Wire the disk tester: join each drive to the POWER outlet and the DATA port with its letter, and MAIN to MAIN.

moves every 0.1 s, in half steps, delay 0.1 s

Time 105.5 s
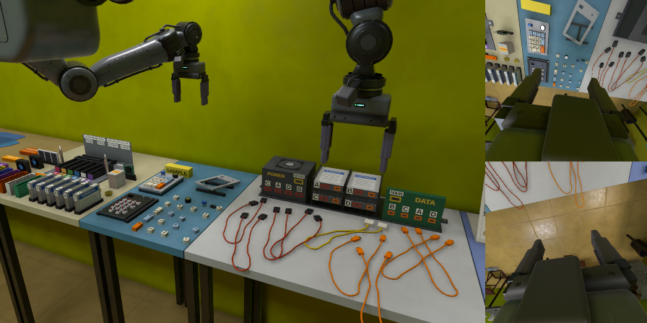C521 R546564404500600500592500460094e507439370 L452565545500600500592500460094e381541498

hold
L498502501
L493506504501502497500
L485512511502504496500
L474522515503506494500
L461530520507508492500
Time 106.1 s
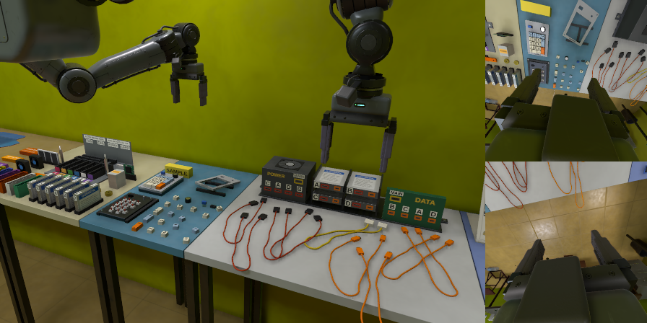C521 R546564404500600500592500460094e507439370 L450567546502600501591499459094e379542498

L448538525510510490500e454542471
L435542528512512489500e448546461
L420544525512512489500e438548455
L405542519512510489500
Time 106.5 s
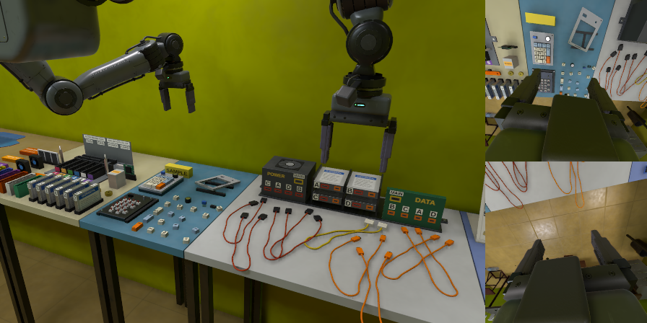C521 R546564404500600500592500460094e507439370 L437576552511599508587495450094e365554489

L393542510508508491500
L380542499507506492500
L368538490506502494500e427532424
L357532483e423524426
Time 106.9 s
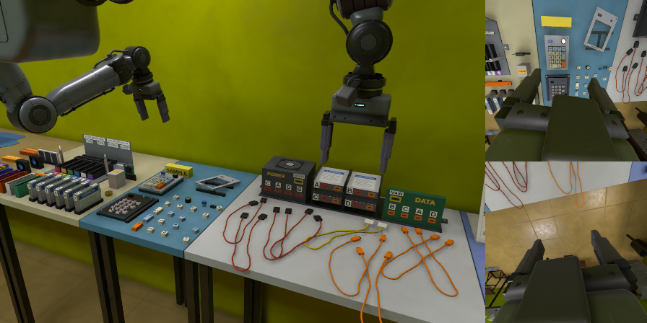C521 R546564404500600500592500460094e507439370 L415584554519597513583492445094e354560478

L348524476503496501500e429516423
L343516470504492502500e431508420
L342508461502488503500e434502425
L349500457502486503500e437496430
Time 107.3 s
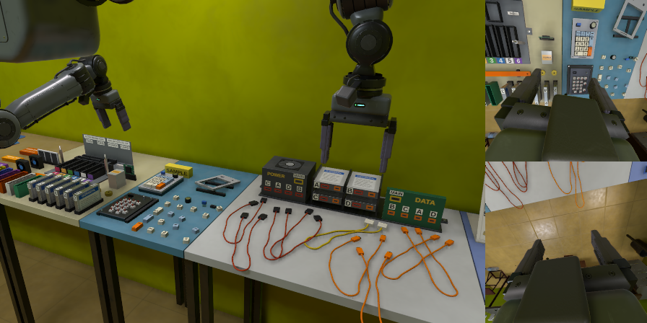C521 R546564404500600500592500460094e507439370 L381589549519597517585493447094e339564460

L362492456503486505500e440490440
L380484458503488505500e446488450
L399482463503490505500e454488459
L421482471503492505500e462488469
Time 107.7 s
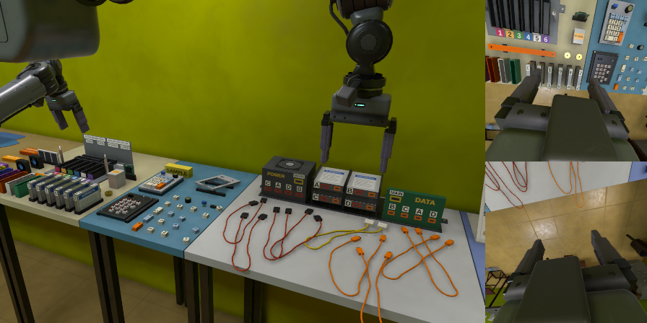C521 R546564404500600500592500460094e507439370 L350587539514597521589497455094e327562445

L446486478502494503500e472490479
L470492487501496502500e481494488
hold
L499500498
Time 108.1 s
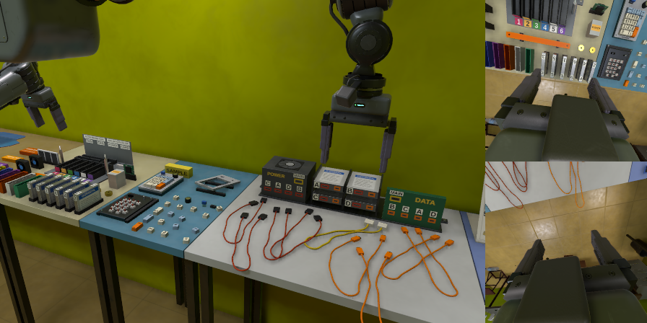C521 R546564404500600500592500460094e507439370 L337584534511597524591500459094e321560439

L500500500
hold
hold
R498502501
R494512506
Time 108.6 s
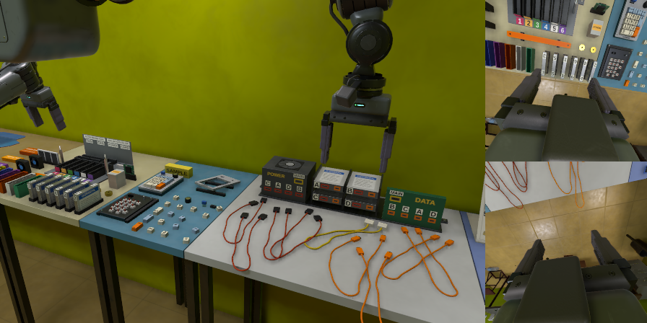C521 R546564404500600500592500460094e507439370 L337584534511597524591500460094e321560439

R488526516500502500500
R482538524501504502500e520536498
R473550534501506502500e526550497
R465560543500506500500e531560503
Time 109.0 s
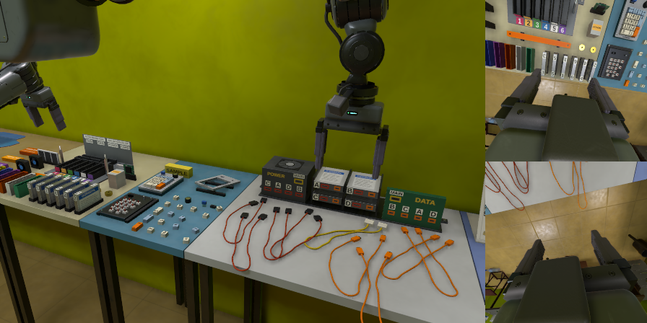C521 R543570408499600500591501458094e512446369 L337584534511597524591500460094e321560439

R457566554500504500500e534568508
R449568564500504500500e537576516
R441568575502504499500e537580525
R435566583503502498500e536588535
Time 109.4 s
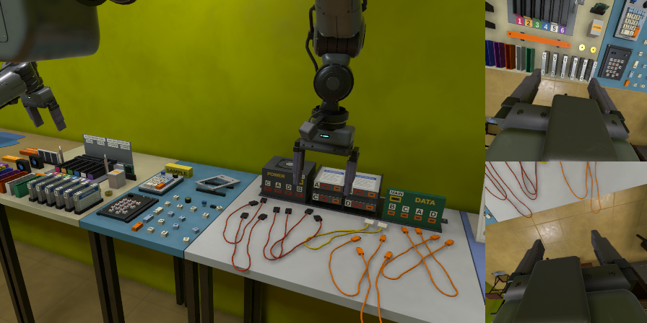C521 R533585421499600500589501455094e520463373 L337584534510597524591500460094e321560439

R429558589505500497500e533588541
R425550595507500496500e527586547
R425540598507498496500
R422530597509496495500
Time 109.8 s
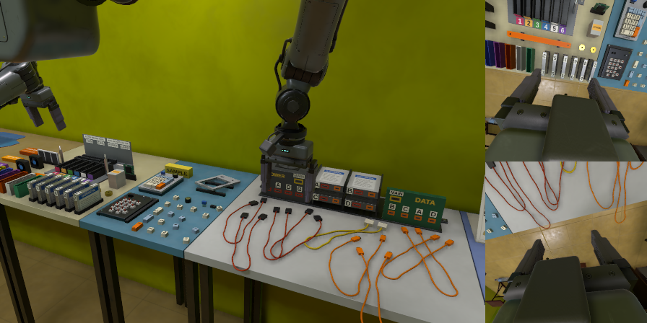C521 R519596439501600504589501454094e525478380 L337584534510597524591500460094e321560439

R424520594512496493500e510574561
R430512588512496493500e508562562
R436504582512496493500e504556560
R441500570512496493500e499548556
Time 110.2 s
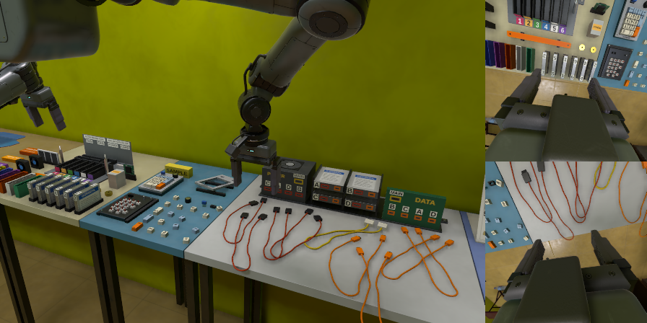C521 R502601460506599512590500457094e528495394 L337584534510597524591500460094e321560439

R449496559511496496500
R459494546510498497500
R470494533508498498500
R483496519
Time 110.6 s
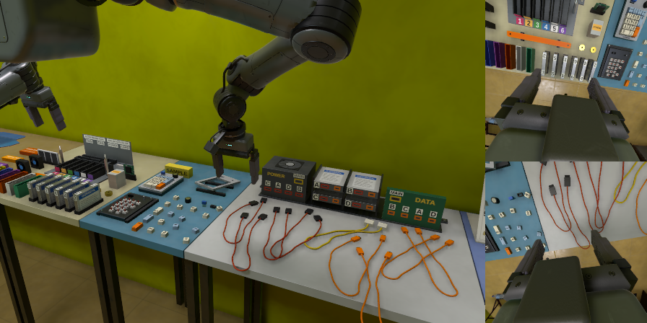C521 R490601474509597521591500459094e527505405 L337584534510597524591500460094e321560439

R495498507
hold
hold
hold
R500510500e501506502 L500510500e499508498
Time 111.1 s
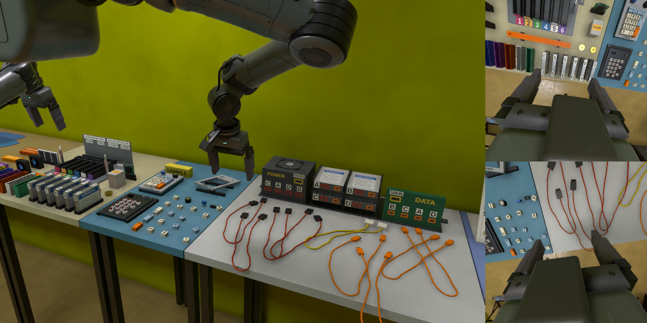C521 R489600476509597522592500460094e527505406 L337584534511597524591500460094e321560439

R500526500e501522502 L500524500e499524498
R499538498e500536500 L500538500e501536497
R499544498e499542498 L500546500e505540497
R500544500e500542500 L500546500e505540497
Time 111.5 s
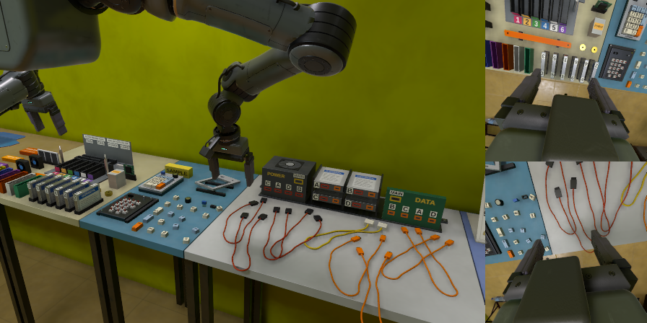C521 R489606476509597522592500460094e527510407 L337589534510597524591500460094e321565439

R501536502e500538500 L500536500e496540500
R501520502e502526499 L500520500e490532503
R500506500
hold
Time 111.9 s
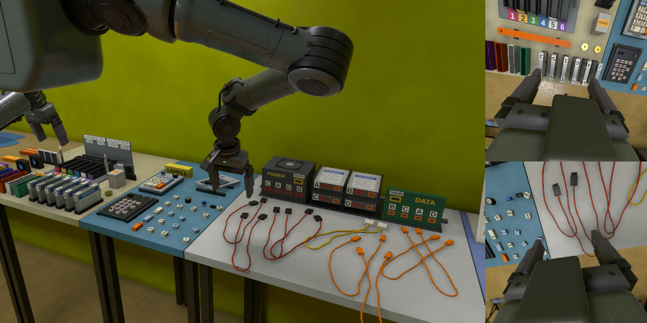C521 R489613476509597522592500460094e527518406 L337597534510597524592500460094e321573439

hold
hold
hold
B503497500
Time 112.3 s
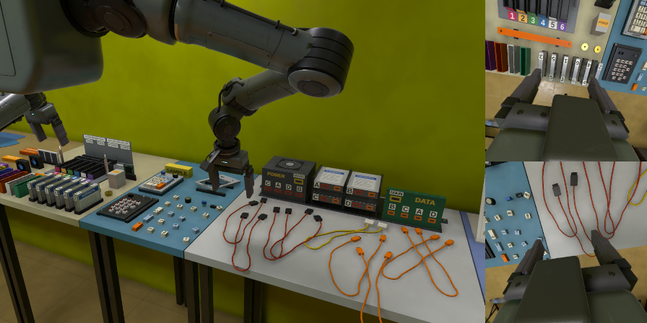C521 R489613476509597522592500460094e527518406 L337597534511597524591500460094e321573439

B510489500
B520477500
B529467500
B535461500
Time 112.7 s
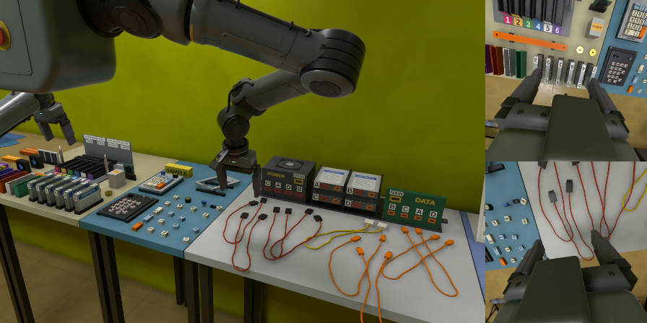C521 R497614478509597522592500460094e534518409 L345597537510597524591500460094e327573441

B536459500
B533462500
B528469500
B519479500
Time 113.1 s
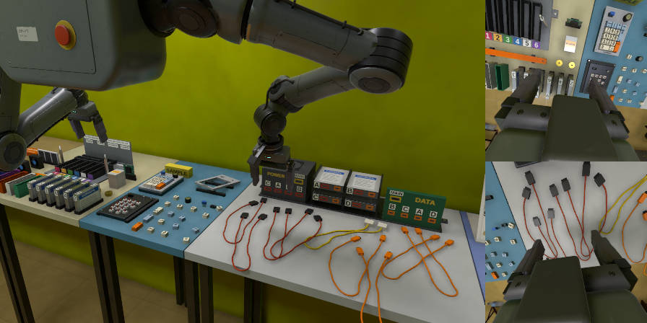C521 R520613486510597522592500460094e556518416 L368597544511597524591500460094e349573449

B509490500
hold
hold
hold
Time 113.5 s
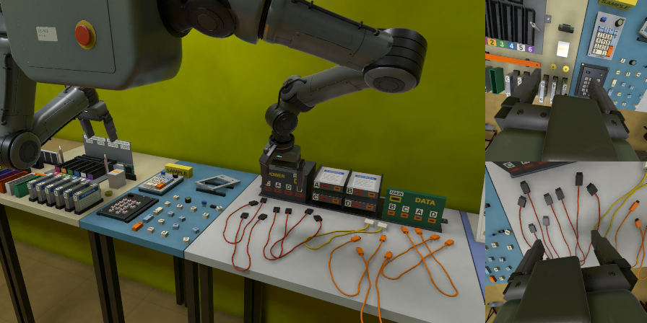C521 R524614487509597522592500460094e563518418 L372597546510597524591500460094e357573451

hold
hold
hold
hold
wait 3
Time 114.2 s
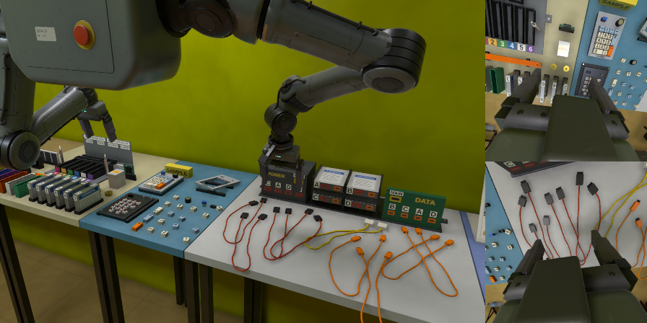C521 R525613487509597522592500460094e563518418 L373597546511597524591500460094e357573451

hold
R502508508500498500460
R507516517498496501460
R512532533497494502460
R519546549494490501500
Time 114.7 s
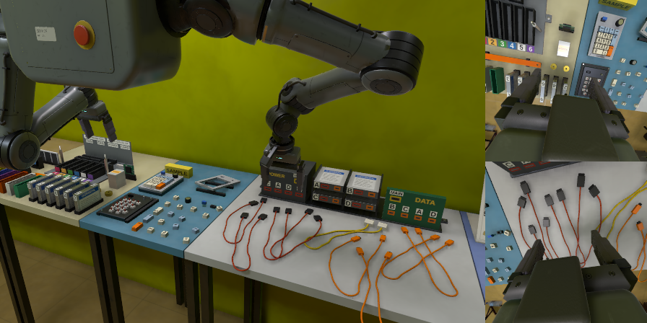C521 R526616490509597521592500462094e563519419 L373597546511597524591500460094e357573451

R523556561492488502460
R525558564492486502460
R525556560494488501469
R520550551494490501500
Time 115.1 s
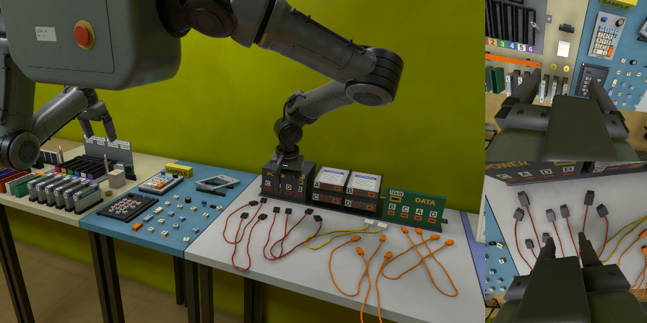C521 R532630505505599516596500472033e559529434 L373597546510597524591500460094e357573451

R514536536497492502500
R508520523498494501500
R507510508
R501502502
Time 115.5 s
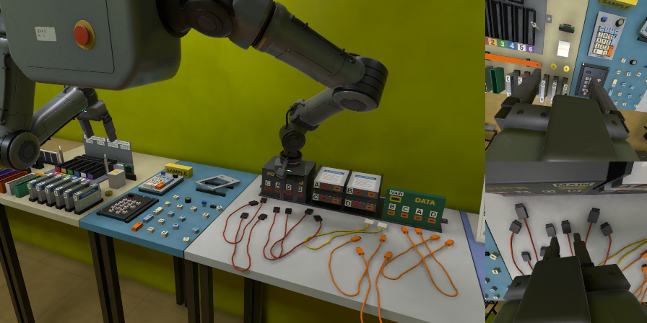C521 R534636510503599513597500476030e556532440 L373597546510597524591500460094e357573451

hold
hold
hold
R501514502
R501530502500498500500
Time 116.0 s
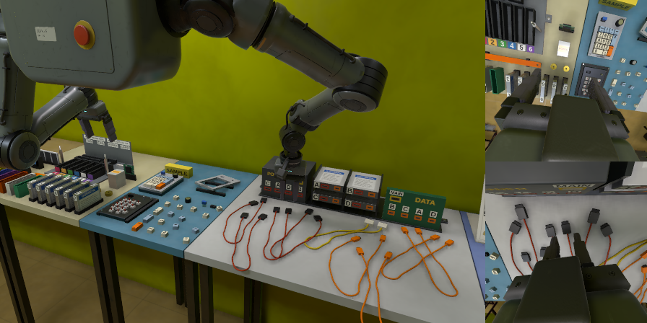C521 R534637511503599514597500476030e556533440 L373597546511597524591500460094e357573451

R501546502e489514513
R501554502500498500500
R500546500
R499530498
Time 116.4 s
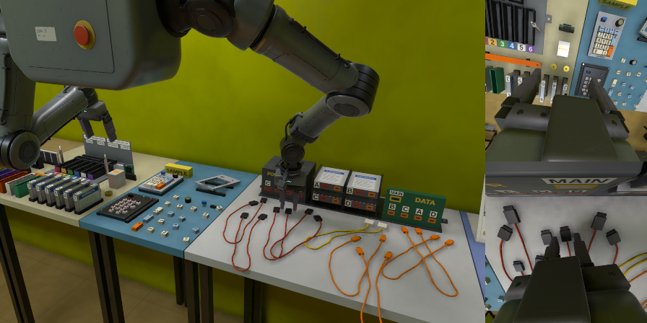C521 R534646511503599513597500478030e554536442 L373597546510597524591500460094e357573451

R502514499
hold
hold
R498498501500500500470
hold
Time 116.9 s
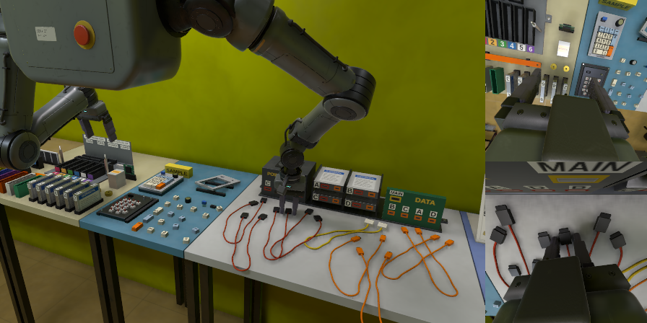C521 R534649511503599514597500478030e552537443 L373597546511597524591500460094e357573451

hold
hold
hold
hold
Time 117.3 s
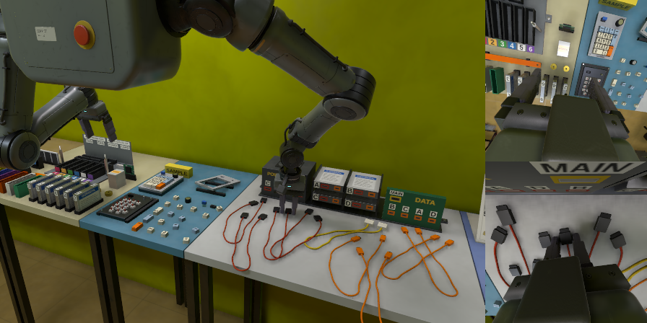C521 R534649511503599514597500478021e552537443 L373597546511597524591500460094e357573451

hold
hold
R502490499
R506482499
R520482495500502500500
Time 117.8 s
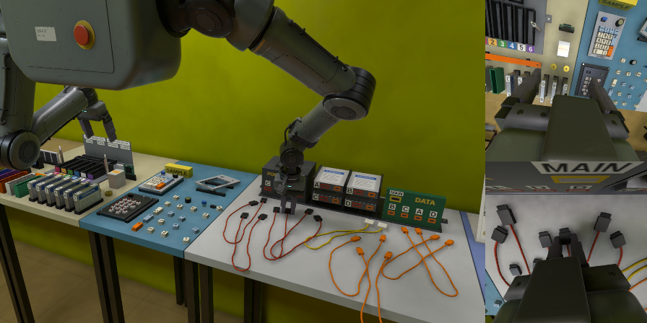C521 R534648511503599514597500478020e553537442 L373597546511597524591500460094e357573451

R534484492500504500500
R557486486500506500500
R578488483500508500500
R589490482500510500500
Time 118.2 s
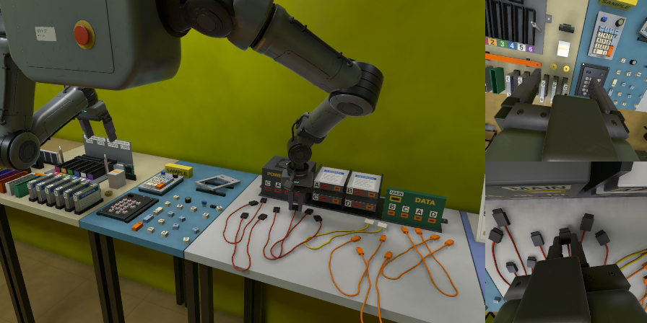C521 R542645509504599513597500475020e555534439 L373597546511597524591500460094e357573451

R592490480500510500500
R594488479500510500500e514476485
R594486479500512500500e513476490
R592488480500510500500
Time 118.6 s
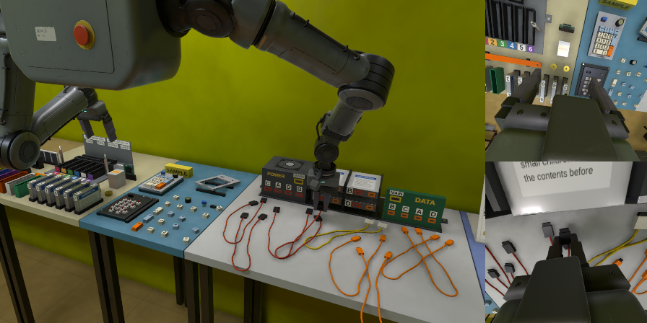C521 R562642505504599513595500467020e558529435 L373597546511597524591500460094e357573451

R586490481500510500500
R571496483
R554500490499504498500
R533502502
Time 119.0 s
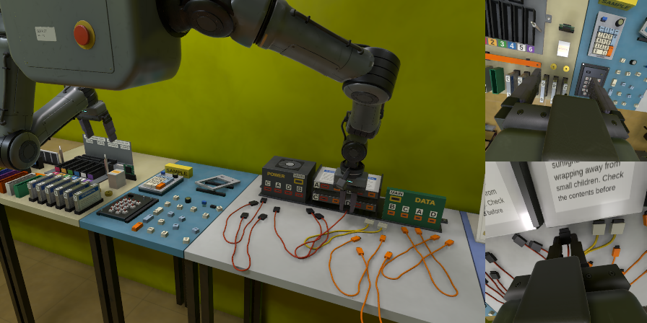C521 R581640500505599513592501461020e560527434 L373597546511597524591500460094e357573451

R518502511
hold
R501500502
hold
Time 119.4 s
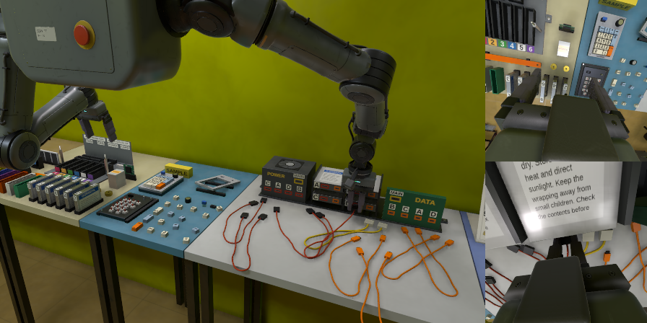C521 R586640501506599512592500460020e559528437 L373597546511597524591500460094e357573451

hold
hold
R503502505
R509502511503500501500
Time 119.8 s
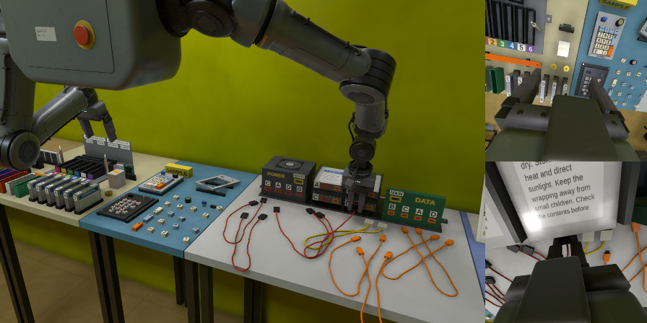C521 R586641501506599512592500460020e559528438 L373597546511597524591500460094e357573451

R510498517
R509496520502500499500
R512494530503500498500
R519490542507500496500
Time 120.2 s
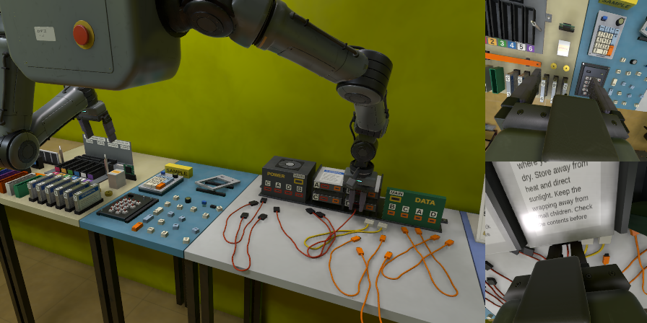C521 R587640503505599512592500460020e558528439 L372597545510597523591500459094e357573451

R523488553510500494500
R527486560512502493500
R524484551
R522486547
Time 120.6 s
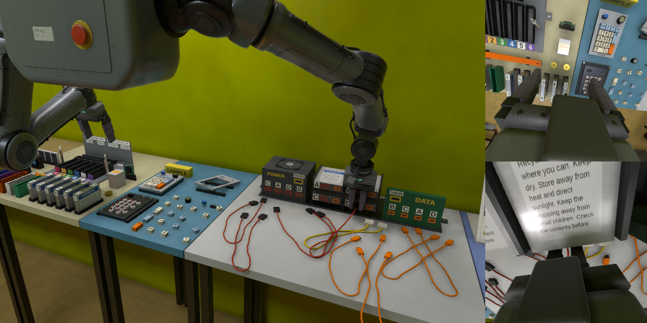C521 R588640504504599512592501460020e557529443 L372598544510597523591500459094e357573451

R513494523509502495500
R502502499505500497500
R499502494503500498500
hold
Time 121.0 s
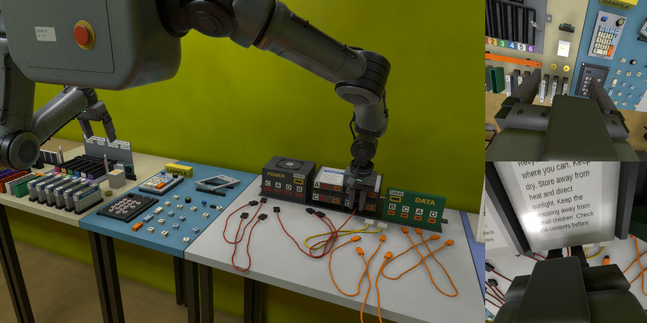C521 R588641504506599513592500460020e558529440 L373597546511597524592500460094e357573451

R498502497500500500500
hold
R499502498
R504498511
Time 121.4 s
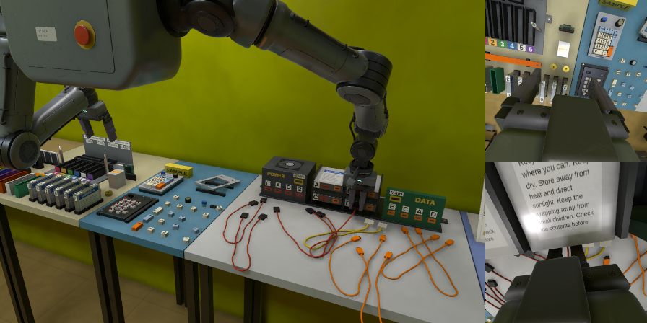C521 R588641504506599514592500460020e558529440 L373597546511597524591500460094e357573451

R510494522
R508496514
R503500505503502498510
R503502501503502498509
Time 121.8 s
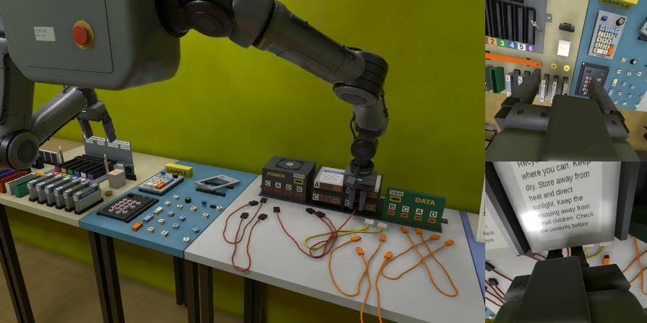C521 R588640504505599512592501460020e557529442 L372597545510597523591500459094e357573451

hold
hold
hold
hold
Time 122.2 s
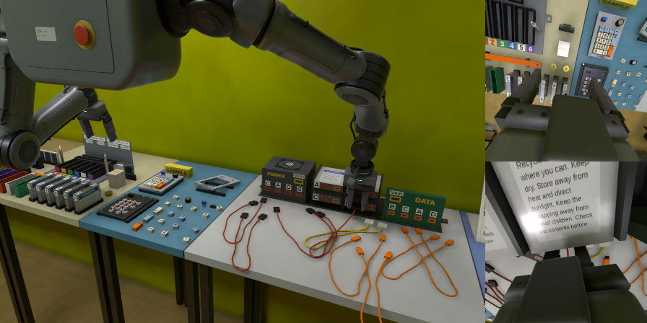C521 R588641505505599513591500460029e557529441 L373597546511597524591500460094e357573451

R498498501e503492501
R496488498500498500500
R497476495500496500500
R492480493500492500500
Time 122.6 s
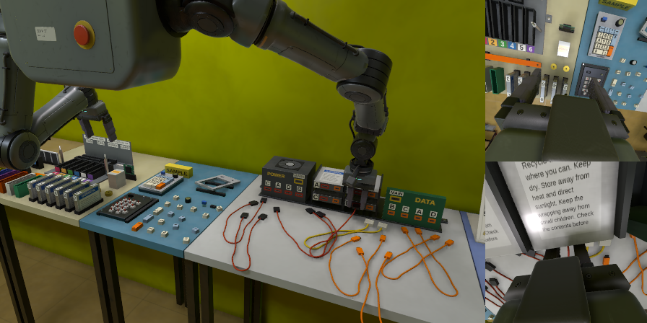C521 R587639504505599513592500460029e558528440 L373597546511597524591500460094e357573451

R482488496500486500500
R474496499500476500500
R469500502500468500500
R465500504500464500500
